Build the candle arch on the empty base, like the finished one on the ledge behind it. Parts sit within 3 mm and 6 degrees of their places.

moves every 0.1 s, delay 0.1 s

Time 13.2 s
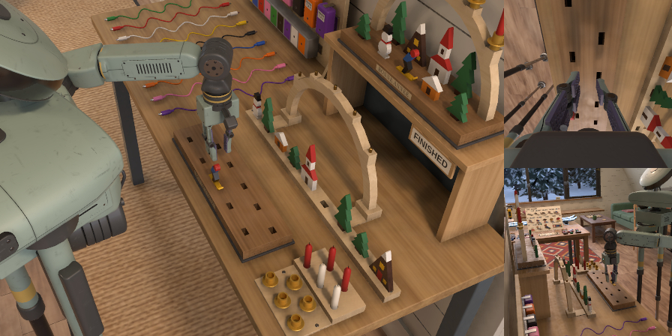C544 R481728507500600499590501543028e390678505

R554496510
R558497508
R558498506501500499500
R555499504
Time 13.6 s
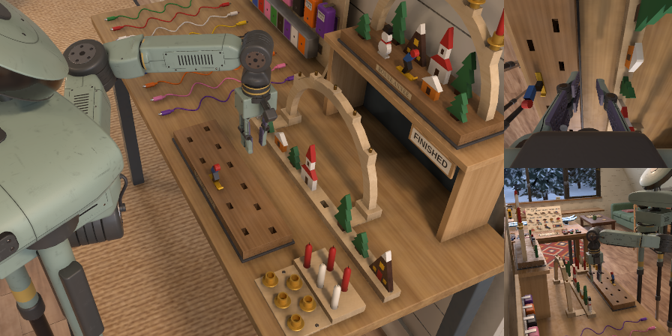C544 R503726511499600499590501543028e411676511

R550499503
R541500502
R531500501
R517500501
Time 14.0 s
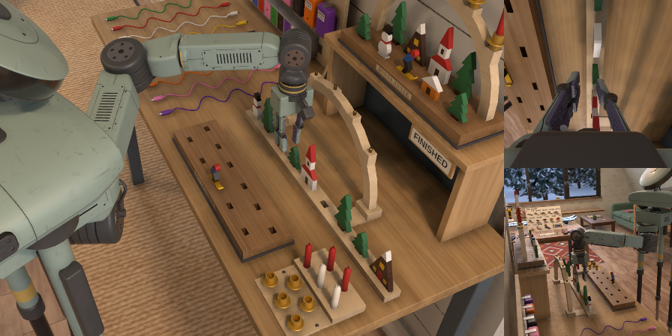C544 R522726513499600500590501543028e431675512

R506500500
hold
hold
R500507500
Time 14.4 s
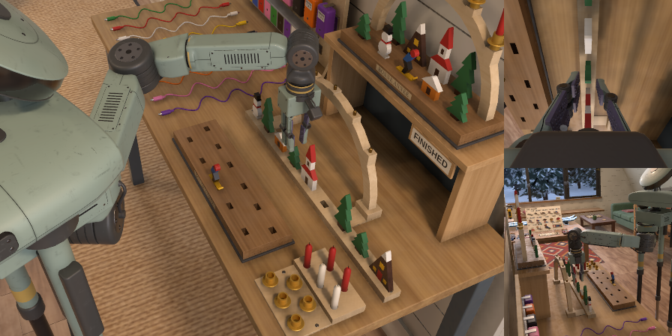C544 R525726513500600500590500543028e435675511

R500514500500500500491
R500521500
R500522500
R500519500
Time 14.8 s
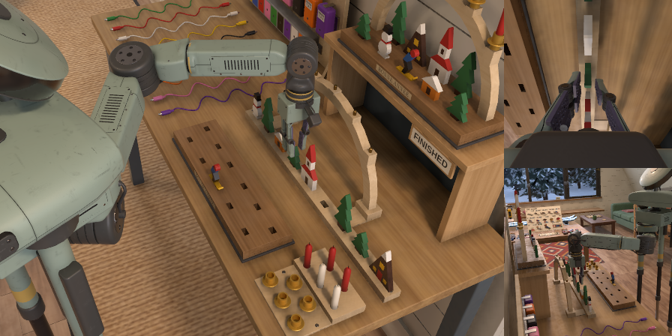C544 R525732513500600500590500543021e435678512

R500512500500500500481
R500505500
R500502500
R500501500
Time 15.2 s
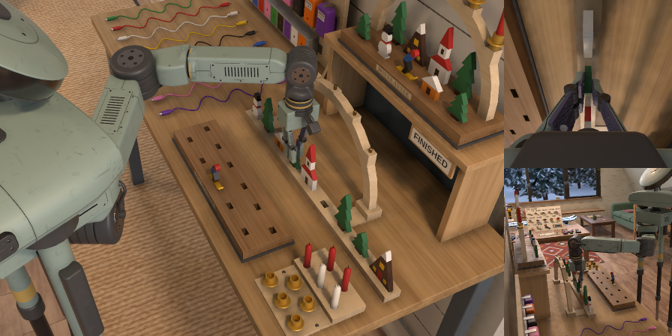C544 R525736513500600500590500543011e435680512

hold
hold
R500500500
R500495500
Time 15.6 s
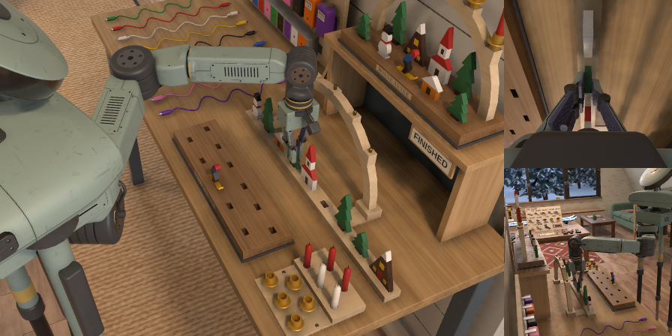C544 R525736513500600500590500543011e434680512

R500488500
R500479500
R498474499
R485475499
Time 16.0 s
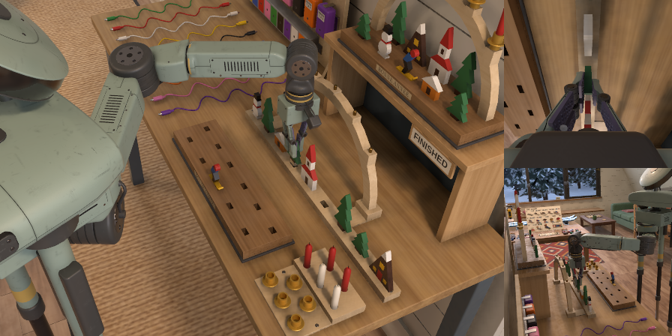C544 R525730513500600500590500543011e435678512

R469479500
R454484506
R447490511
R444495514
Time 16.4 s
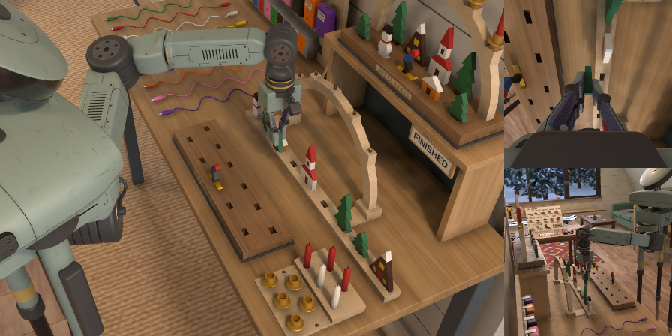C544 R511722514500600501590499543011e424674511

R444498516
R444501518
R444503520
R445505520
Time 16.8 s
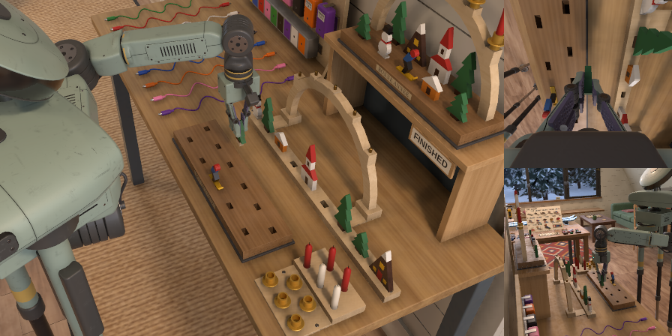C544 R488722520501600500590499543011e402675509

R445506521
R448508520
R454510517
R465510513
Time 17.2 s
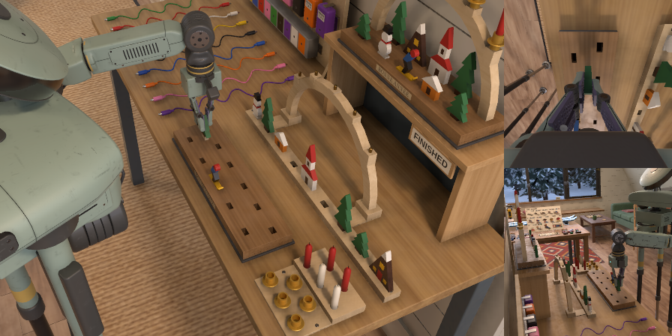C544 R466725528500600500590500543011e383679502

R479508508
R491504504
hold
hold
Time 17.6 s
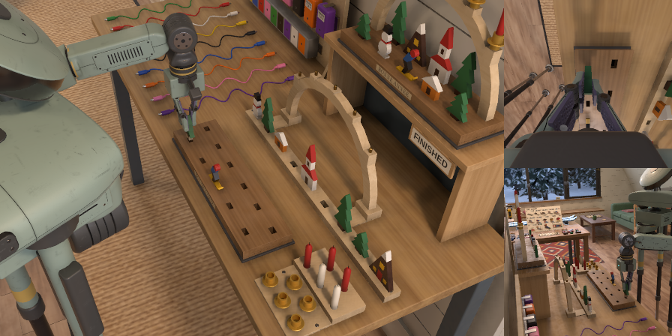C544 R458727531500600500590500543011e376681498

R501501500
R500503500
R500505501
R500506501
R500506500
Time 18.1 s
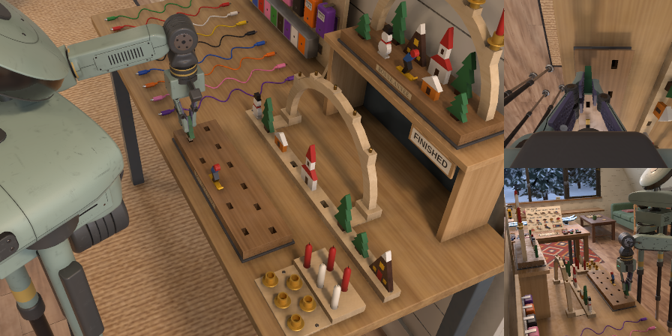C544 R458728531500600500590500543011e376682498

R500506500
R500506500
R501506500
R501506500
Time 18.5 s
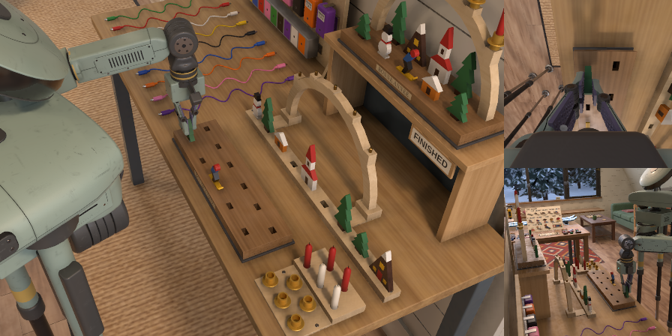C544 R458731532500600500590500543011e375683498

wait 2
R500501500
hold
R500501500500500500510
R500501500500500500507
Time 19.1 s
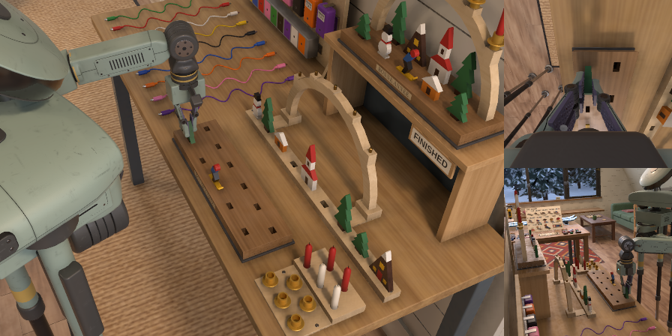C544 R458732532500600500590500543011e375684498

hold
hold
R499497500500500500510
R498487500
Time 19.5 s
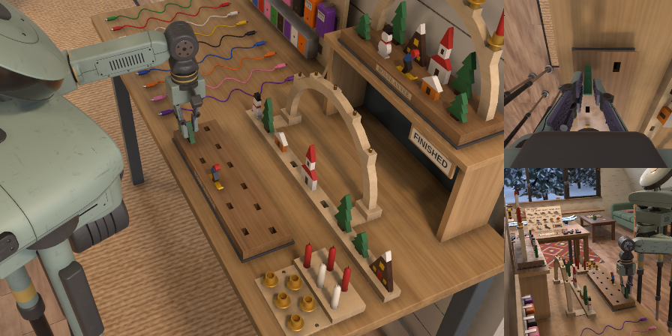C544 R459732532500600500590500543018e375684498

R497476502
R500471506e504473497
R507472510e510468499
R521478517
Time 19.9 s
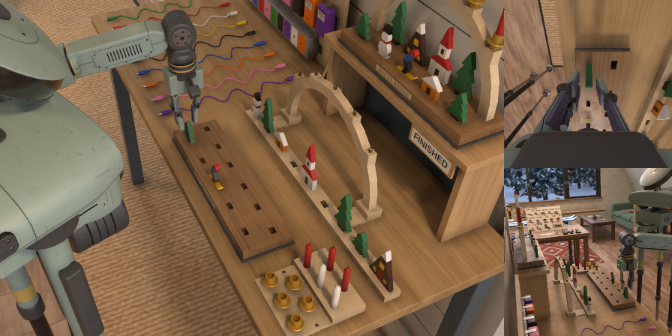C544 R458725532500600500590500543028e376678497

R534486523
R543494528
R548498530
R550503530
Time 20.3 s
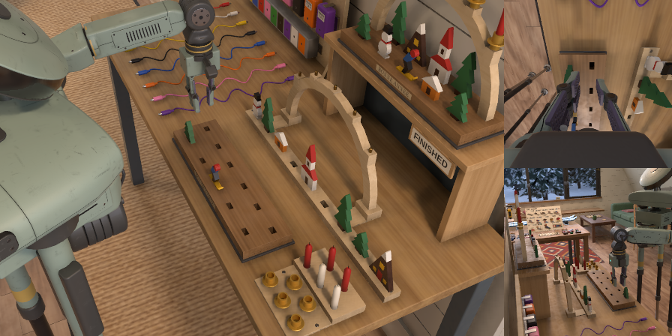C544 R470718541500600499590500543028e389672503

R550507530
R550509529
R546509527
R537507522
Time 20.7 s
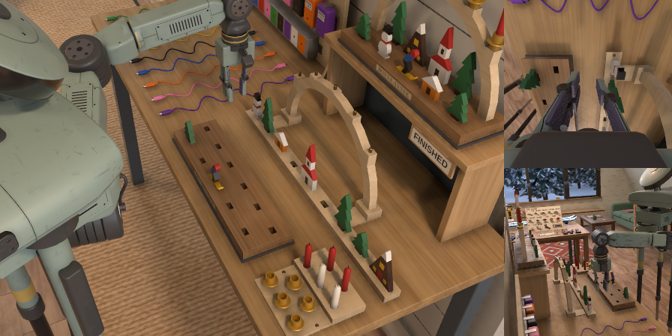C544 R490720553500600499590501543028e412673510

R527506516
R514504508
hold
hold
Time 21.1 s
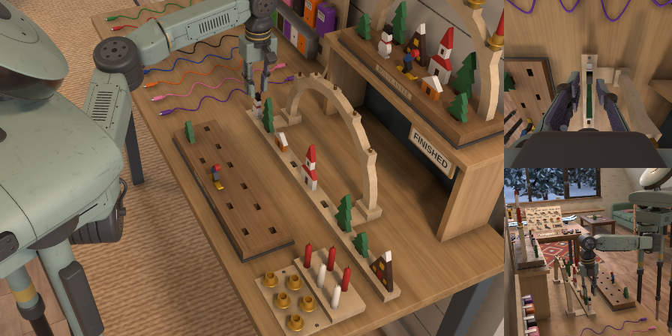C544 R502722560500600499590501543028e427675512

hold
hold
R500511501
R501522501500500500491
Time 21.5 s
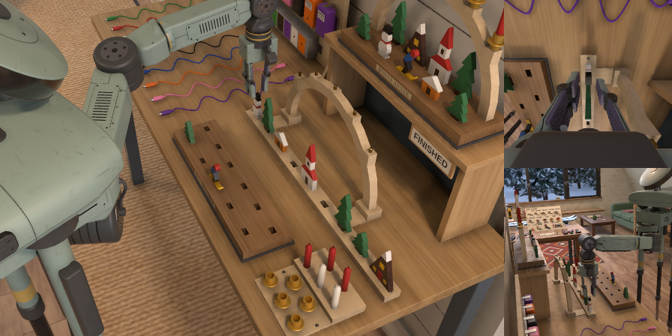C544 R502722560500600500590500543028e427675512

R500534501
R500537500
R500529500
R500518500500500499481
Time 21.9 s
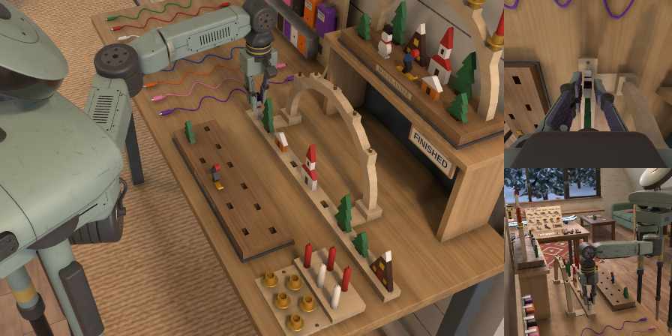C544 R502734561500600500590500543019e426680513

R500509500
hold
R500501500
hold
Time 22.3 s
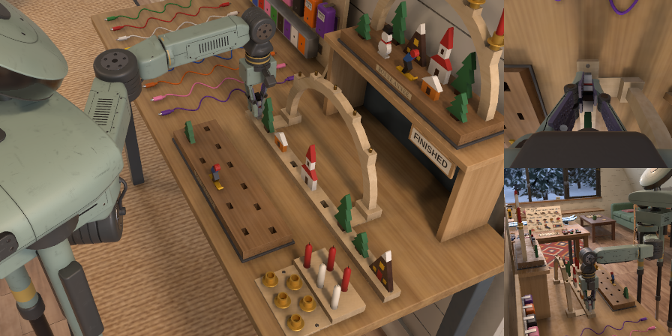C544 R502739561501600500590500543011e425683513

hold
R500500500
R500495500
R500488500
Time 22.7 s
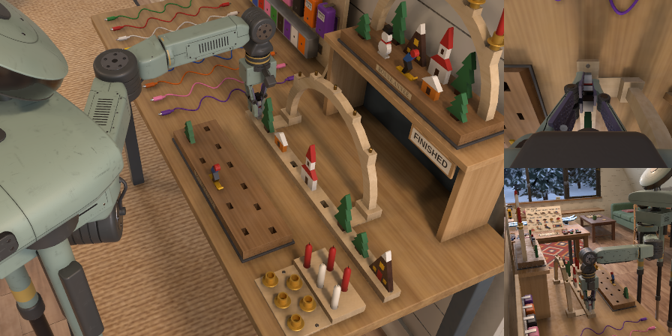C544 R502739561501600500590500543011e425683513

R500480500
R499476499
R493478492
R486482483
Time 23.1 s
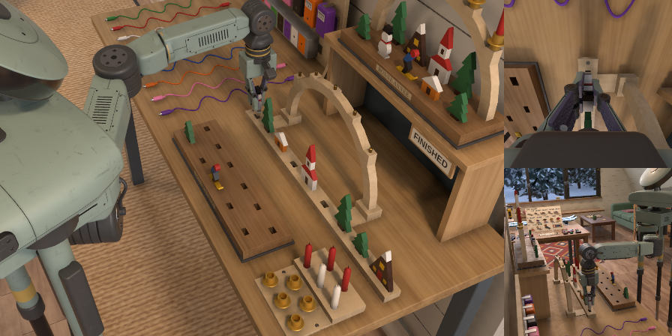C544 R502732560501600500590499543011e425680513

R479487473
R475490466
R471494460
R469496456
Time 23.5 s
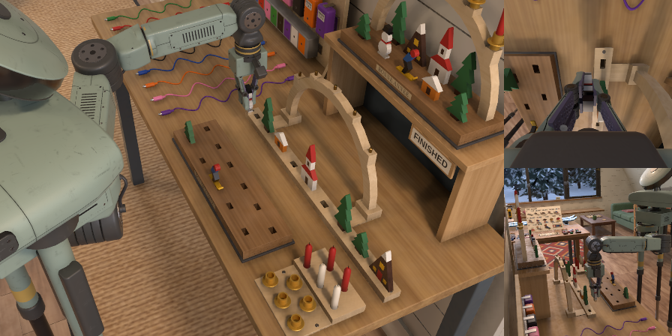C544 R494726551501600501590499543011e413676511

R467500453
R467502452
R469504454
R471506456
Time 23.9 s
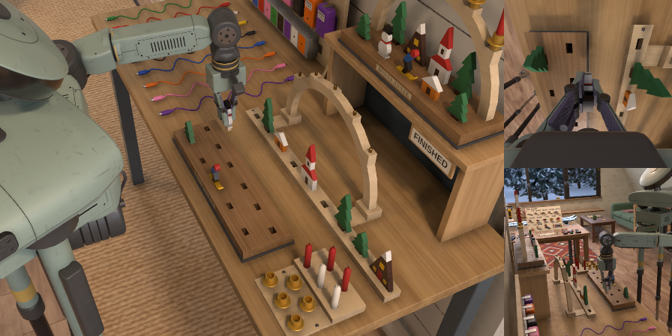C544 R481725532501600501590499543011e395674506

R474508461
R478509467
R484509475
R490508483
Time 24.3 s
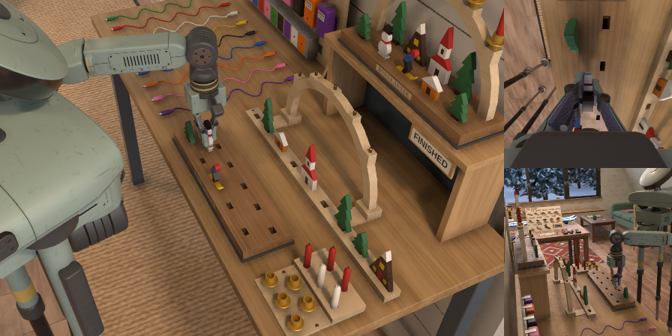C544 R471728516501600501590499543011e381674500

R495505491
hold
hold
hold
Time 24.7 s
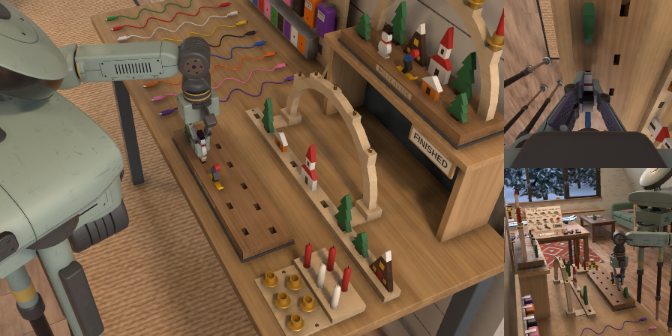C544 R468730511501600500590500543011e378675498

R500501501
R500503501
R500505501
R500506500
R500506500
